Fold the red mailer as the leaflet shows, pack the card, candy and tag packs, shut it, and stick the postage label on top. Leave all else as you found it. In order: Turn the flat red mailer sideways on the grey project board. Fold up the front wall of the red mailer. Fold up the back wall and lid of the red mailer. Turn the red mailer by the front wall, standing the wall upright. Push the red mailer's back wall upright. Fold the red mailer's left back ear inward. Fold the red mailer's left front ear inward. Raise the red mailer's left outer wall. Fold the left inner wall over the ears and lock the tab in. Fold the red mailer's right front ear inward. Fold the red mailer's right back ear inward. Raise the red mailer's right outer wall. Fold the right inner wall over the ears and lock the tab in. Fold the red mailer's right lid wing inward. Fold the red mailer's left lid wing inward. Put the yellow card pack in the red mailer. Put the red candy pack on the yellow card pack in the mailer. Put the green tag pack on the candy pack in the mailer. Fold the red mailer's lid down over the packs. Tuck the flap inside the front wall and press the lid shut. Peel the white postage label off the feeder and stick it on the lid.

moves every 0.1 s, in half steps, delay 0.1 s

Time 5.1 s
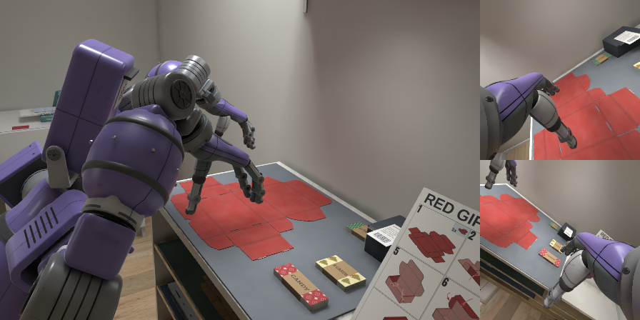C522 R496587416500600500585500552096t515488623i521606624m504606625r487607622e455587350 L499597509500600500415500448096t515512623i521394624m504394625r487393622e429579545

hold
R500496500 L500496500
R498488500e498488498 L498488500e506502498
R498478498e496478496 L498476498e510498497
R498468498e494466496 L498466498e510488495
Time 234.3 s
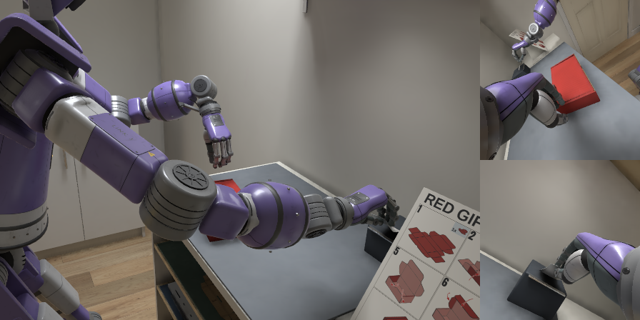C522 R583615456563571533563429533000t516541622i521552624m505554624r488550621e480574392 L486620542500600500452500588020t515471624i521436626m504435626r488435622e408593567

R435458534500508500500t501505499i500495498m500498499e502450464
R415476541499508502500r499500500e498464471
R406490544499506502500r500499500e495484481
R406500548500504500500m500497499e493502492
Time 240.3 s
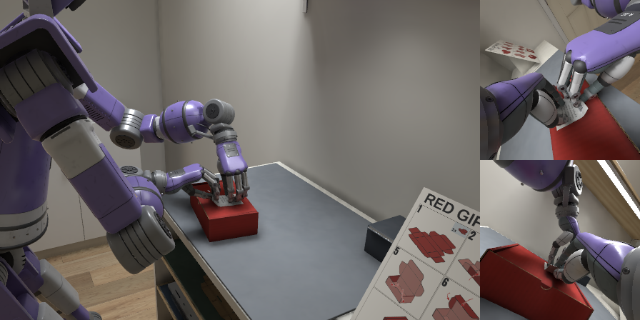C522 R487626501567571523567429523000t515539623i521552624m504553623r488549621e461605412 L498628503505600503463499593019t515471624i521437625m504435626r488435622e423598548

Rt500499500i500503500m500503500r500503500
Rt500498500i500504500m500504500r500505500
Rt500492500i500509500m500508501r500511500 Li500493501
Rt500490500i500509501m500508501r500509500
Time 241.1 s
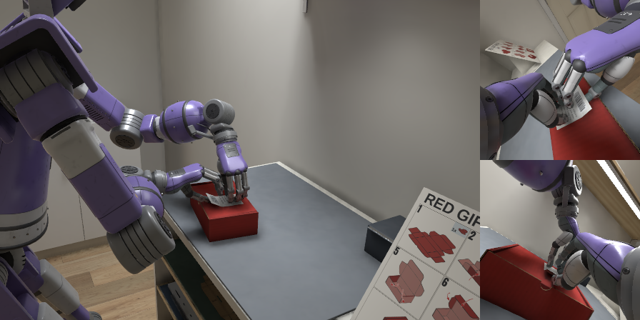C522 R487626501567571523567429523023t515527624i521564625m504564625r488564621e461605412 L498628503505600503463499593020t515471624i521436625m504435626r488435622e423598548

Rt500497500
hold
R494500499t500498500
R484498496
R471498490 L499510502502500501500
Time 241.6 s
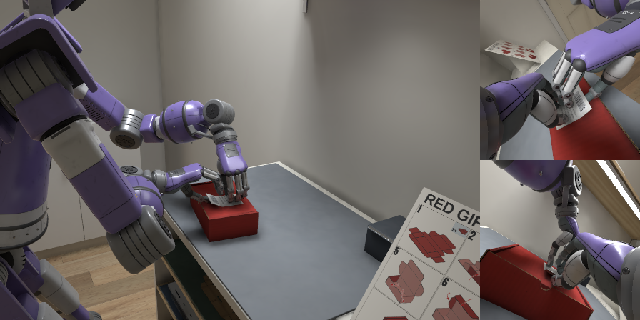C522 R486626501567571523567429523024t515526624i521565625m504565625r488565621e460605412 L498628503505600503463499593020t515471624i521436625m504436626r488435622e423598548

R461496487
R462492486t500502500
R462490486498500503500t500502500
R466484488496500511500t500503500
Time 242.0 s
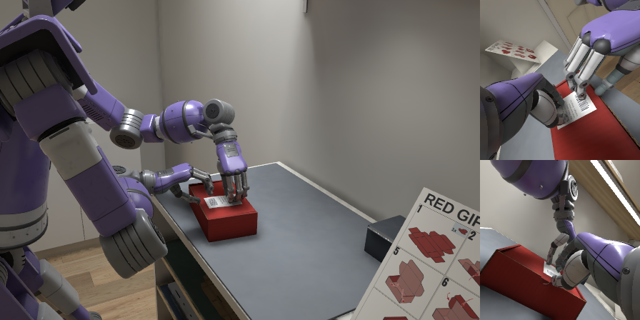C522 R479624499567571523567429523024t515526624i521565625m504565625r488565621e457607411 L498628503505600503463499593020t515471624i521435626m504435626r488435622e423598548

R471476490492502523500 Li501494501
R474470492489500531500e482512508
R476468493489500533500e469518510
R477468492489500531500e462522518
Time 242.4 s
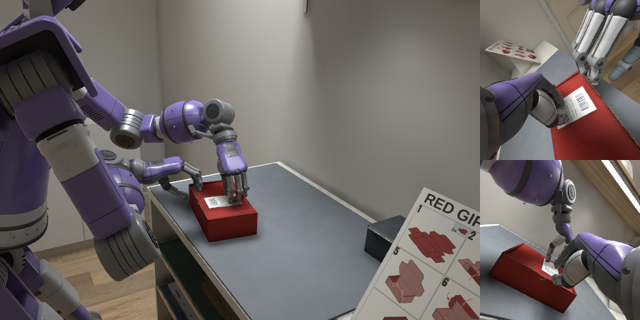C522 R471620496553583518578444527021t515528624i521565625m504565625r488565621e452610412 L498628504505600503463499593020t515471624i521435625m504435626r488435622e423598548

R477468492489500531500e462522527 Li500495501
R485478494493500521500e471516523
R494490499497500510500
hold
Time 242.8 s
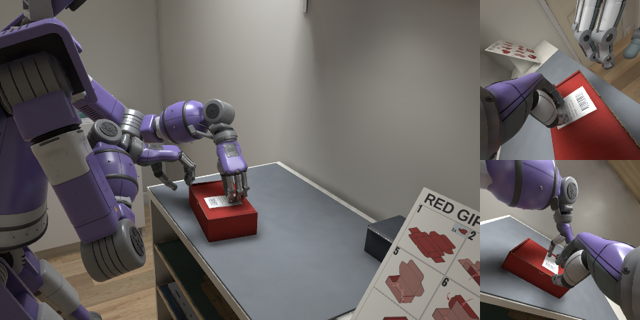C522 R466614494538592513587460530021t515528624i521565625m504565625r488565621e447613415 L498628504505600503463499593021t515471624i521435625m504435626r488435622e423598548

Li500496502
hold
hold
R495500497500500496500t500495500i500505500m500505500r500505500 L499500502
